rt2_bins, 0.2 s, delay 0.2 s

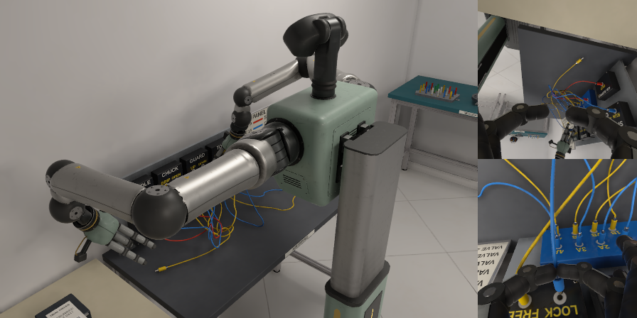R 556 -149 219, 29 3 -96, 2 100 4, 0, tips 0 -10 129, 23 77 145, 0 6 131, -23 77 145. L 345 500 330, 8 -55 -83, 99 15 0, 17, tips 0 18 128, 23 -100 131, 0 -16 131, -23 -100 131. Base. Camera -517 976 1077, 59 -65 -47, -75 -66 -2

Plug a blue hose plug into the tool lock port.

0 132 128 128 128 127 126 254 128 128 128 128 128 128 128 128 128 128 128 128 128 128 128 128 128 128 220 128 128 128 128 128 128 128 128 128 128 128 128 128 128 128
